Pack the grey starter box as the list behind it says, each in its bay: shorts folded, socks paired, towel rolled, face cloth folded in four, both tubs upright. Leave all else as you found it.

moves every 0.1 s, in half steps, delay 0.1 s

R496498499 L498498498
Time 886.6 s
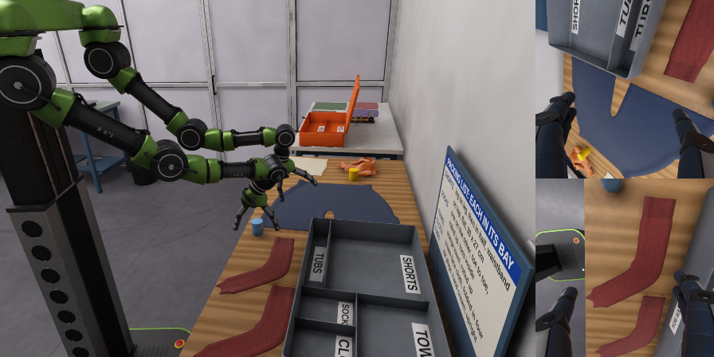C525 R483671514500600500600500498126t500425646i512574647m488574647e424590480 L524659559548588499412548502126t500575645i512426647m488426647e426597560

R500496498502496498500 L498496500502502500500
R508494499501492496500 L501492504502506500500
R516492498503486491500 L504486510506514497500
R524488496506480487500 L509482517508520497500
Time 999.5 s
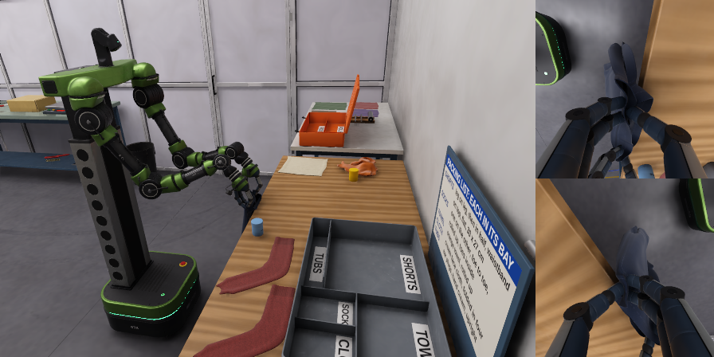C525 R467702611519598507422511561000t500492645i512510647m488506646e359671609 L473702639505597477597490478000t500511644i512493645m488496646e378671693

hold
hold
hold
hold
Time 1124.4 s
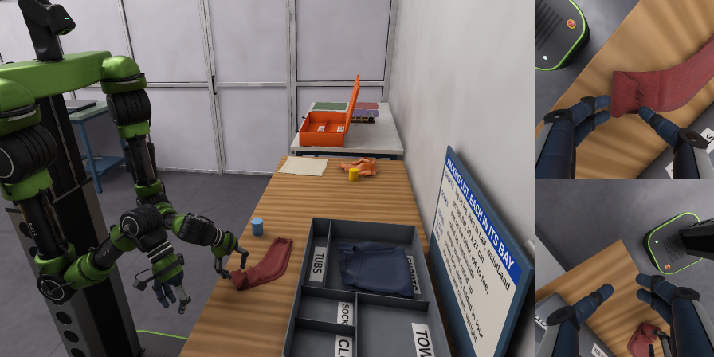C525 R434665417500600500422500562030t500476645i512523647m488523646e351659440 L464698487522597509589476540035t500526644i512474646m488474646e382659542

L494542503
L496534503
L496520503
hold
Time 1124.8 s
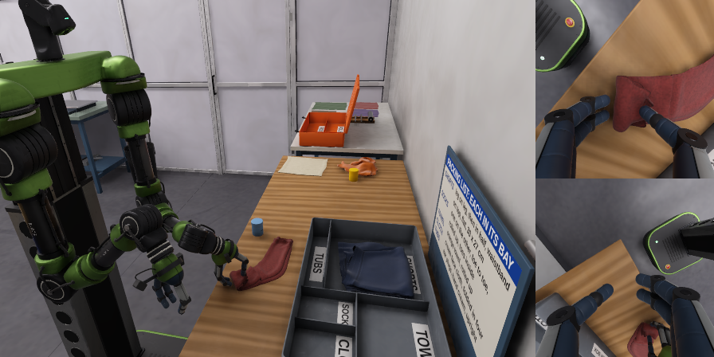C525 R434665417500600500422500562030t500476645i512523647m488523646e351659440 L463706487522597509589476540040t500529645i512472647m488472647e382659543

L498502502
hold
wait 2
L500498500501500496500t500496500i500504500m500504500
L502498502503500493500t500495500i500505500m500505500
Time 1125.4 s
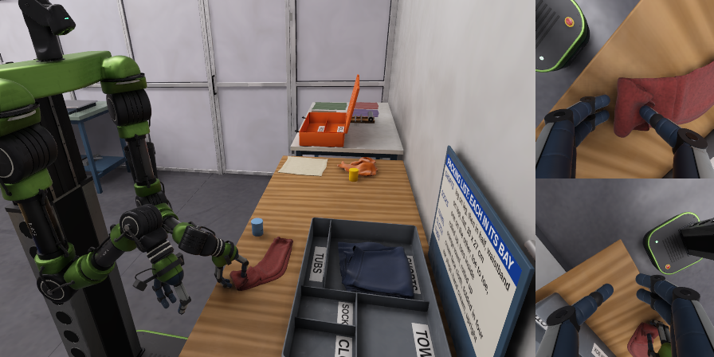C525 R434665417500600500422500562030t500476645i512523647m488523646e351659440 L463707488522597509589476540040t500529645i512472647m488472647e382659543

L505500503505500491500i500505500m500505500
L505500503504500489500t500495500i500505500m500505500
L505500503504500489500t500495500i500505500m500505500
L503500504504500489500i500505500m500505500
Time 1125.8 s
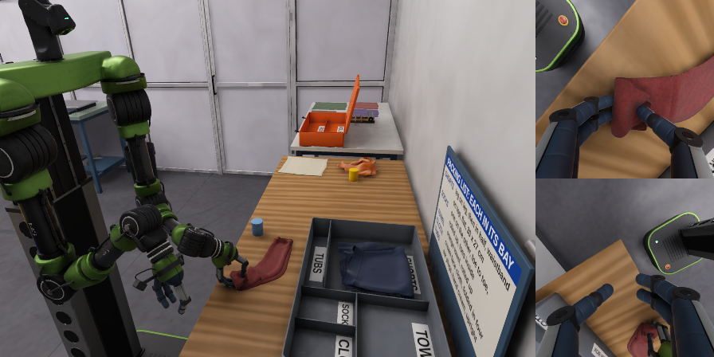C525 R434665417500600500422500562030t500476645i512523647m488523646e351659440 L464707488527595512587470539028t500523645i512478647m488478647e381659543

L503500504504500489500t500495500i500505500m500505500
L505500503504500489500t500495500i500505500m500505500
L505500503504500489500i500505500m500505500
L505502503504500489500t500495500i500505500m500505500
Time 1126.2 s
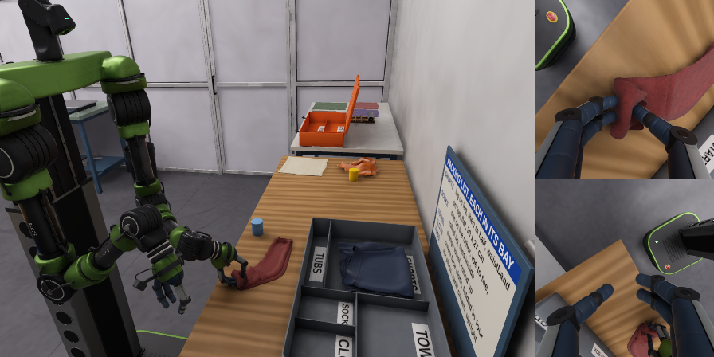C525 R434665417500600500422500562030t500476645i512523647m488523646e351659440 L465707488533593515585464538017t500517645i512483647m488483647e381659543

L505502503504500489500t500495500i500505500m500506500
L505500503504500489500t500495500i500505500m500506500
Lt500495500i500506500m500506500
Lt500495500i500506500m500506500
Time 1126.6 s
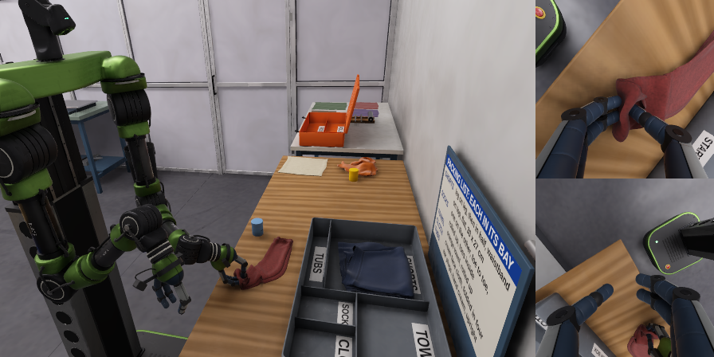C525 R434665417500600500422500562030t500476645i512523647m488523646e351659440 L466707489539590517582457537007t500513646i512488647m488489647e381659544

Lt500495500i500506500m500506500
Lt500494499i500507499m500507499
Lt500498499i500508499m500509499
Li500509498m500509498
Lt500486494i500510495m500511495
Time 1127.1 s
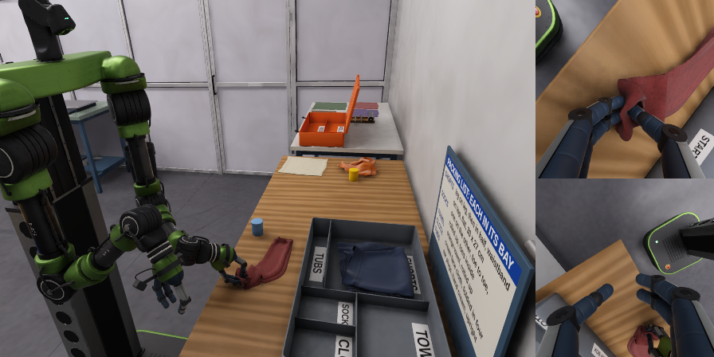C525 R434665417500600500421500562030t500476645i512523647m488523646e351659440 L467707489540590517582456537003t500513647i512493648m488493649e381659544

Lt500476488i500516491m500517490
Lt500468483i500521488m500522487
Lt500470483
L500498502499500504500
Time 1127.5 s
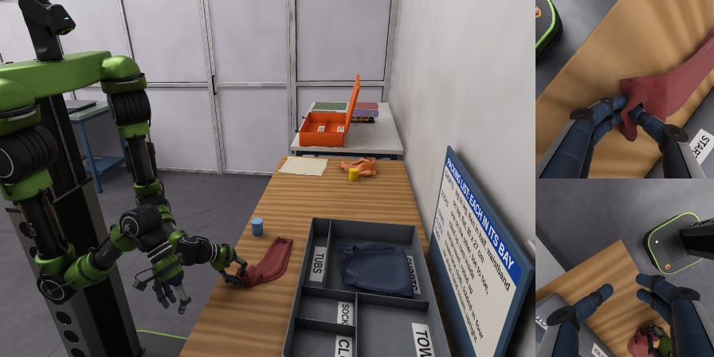C525 R434665417500600500422500562030t500476645i512523647m488523646e351659440 L467707489540590517582456537000t500512646i512494647m488494647e381659544

L502496502496500511500
L505492503493500517500
L507488505490500524500
L509486507487500530500
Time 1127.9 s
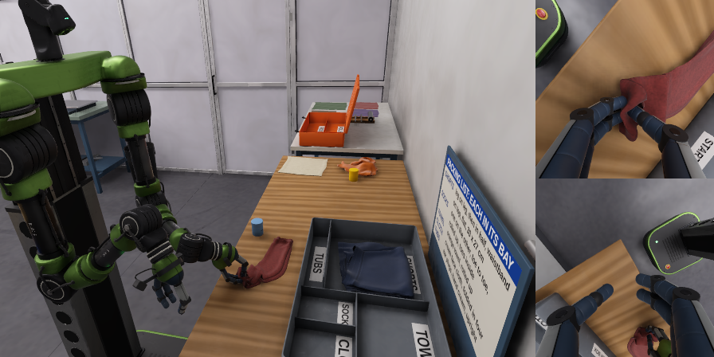C525 R434665417500600500422500562030t500476645i512523647m488523646e351659440 L467706489533593515585464538000t500511646i512494647m488494647e382659543

L511486506485500535500
L511486506483500535500
L511484506484500537500
L511484506484500537500
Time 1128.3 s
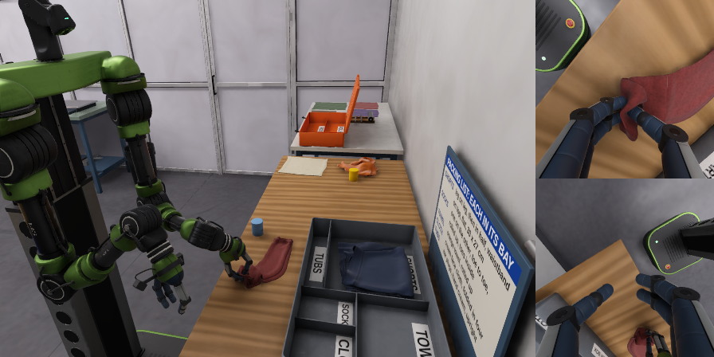C525 R434665417500600500422500562030t500476645i512523647m488523646e351659440 L469704490513599506590486540000t500511646i512494647m488494647e385659540

L513486508484500537500
L515490508484500537500
L518492509484500537500
L518492509484500537500
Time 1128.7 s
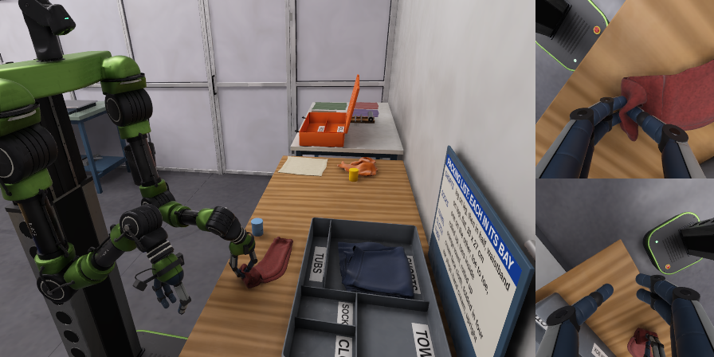C525 R434665417500600500422500562030t500476645i512523647m488523646e351659440 L471702491490599495591511541000t500511646i512494647m488494647e393657537

L518492509485500535500
L518492509485500535500
L518492509484500537500t500472485
L520494511484500537500
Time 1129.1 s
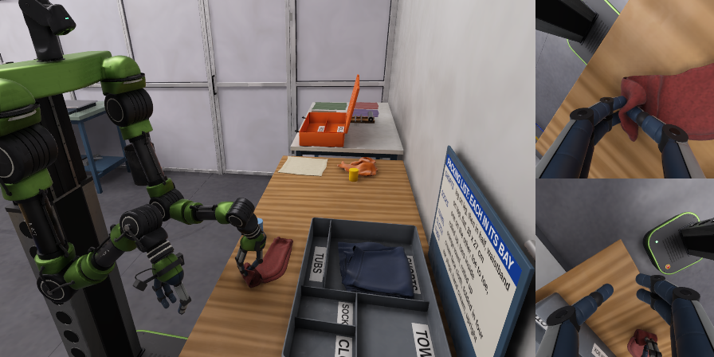C525 R434665417500600500422500562030t500476645i512523647m488523646e351659440 L474701492468594486585535538000t500510646i512494647m488494648e403655534

L520498511484500537500
L522502511484500537500t500473485
L522506513484500537500
L524508512483500535500
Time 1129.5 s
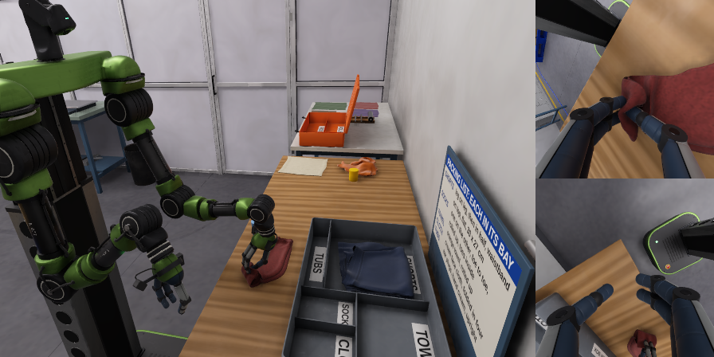C525 R434665417500600500422500562030t500476645i512523647m488523646e351659440 L477701493447582477574558533000t500510645i512494648m488493648e415650533

L524508512483500535500
L522508511485500533500
L520508511487500530500
L516506510490500524500
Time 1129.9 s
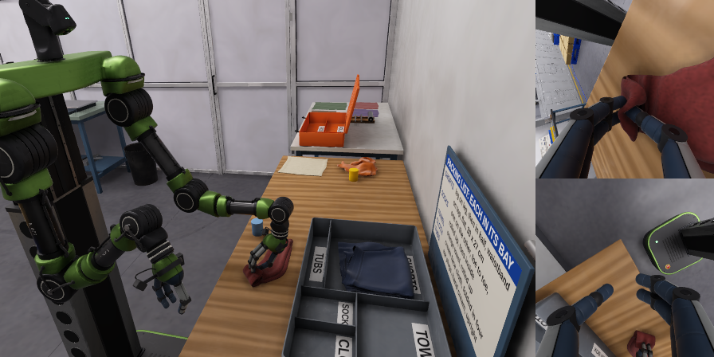C525 R434665417500600500422500562030t500476645i512523647m488523646e351659440 L481702495431565470560576527000t500509645i512494648m488493648e428643533

L511504506493498517500
L505502505496498511500
L500500502
hold
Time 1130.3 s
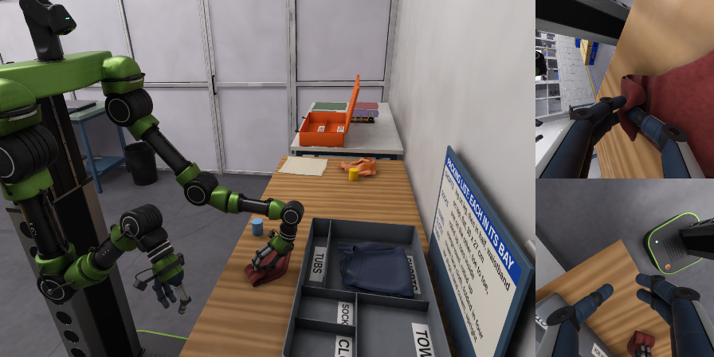C525 R434665417500600500421500562030t500476645i512523647m488523646e351659440 L483703496424556466551583523000t500509645i512493648m488493648e435639533

hold
hold
hold
L500498502506500485500m500522488
L503496504512500472500t500483491i500513492m500513492
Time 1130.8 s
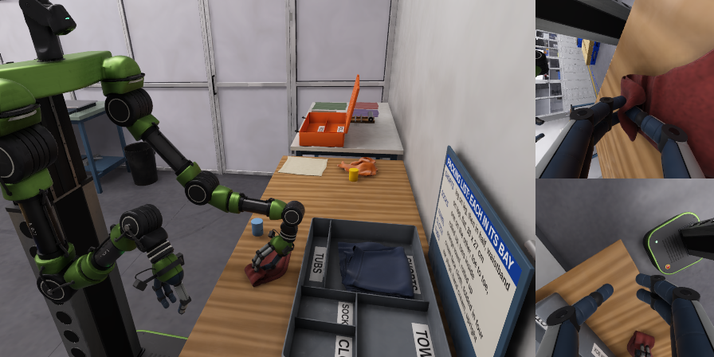C525 R434665417500600500422500562030t500476645i512523647m488523646e351659440 L483703496425558467552582524000t500509645i512493648m488493648e434640533

L505494503516502461500t500504498i500493498m500494498
L505492503518502459500t500520501i500483499m500479499
L505492503518500459500t500524501i500479499m500477499
L505494503518500459500t500522501i500478500m500478500
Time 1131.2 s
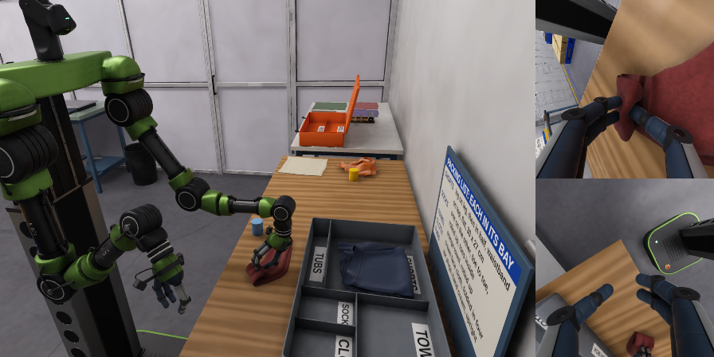C525 R434665417500600500422500562030t500476645i512523647m488523646e351659440 L485703497442577474571563532027t500523646i512481647m488478647e422647533

L505498503518500461500t500510500i500488500m500490500
L505500503518500461500t500502500m500497500
L505500503518500459500
L505500503518500459500m500501500
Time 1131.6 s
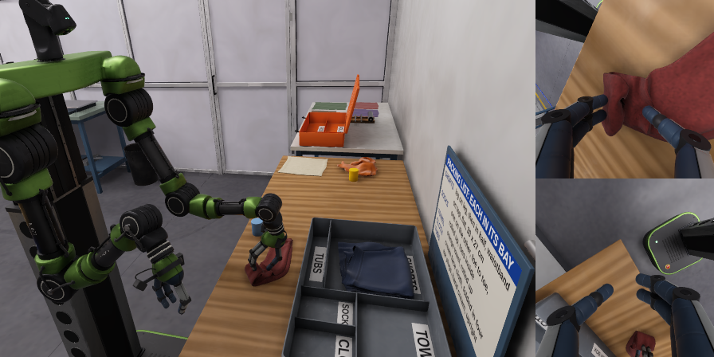C525 R434665417500600500422500562030t500476645i512523647m488523646e351659440 L487703498463592484584540538047t500532646i512469647m488468647e413652533

L505502503518500459500
L505506503518500459500
L504508501518500459500
L502508502516500461500
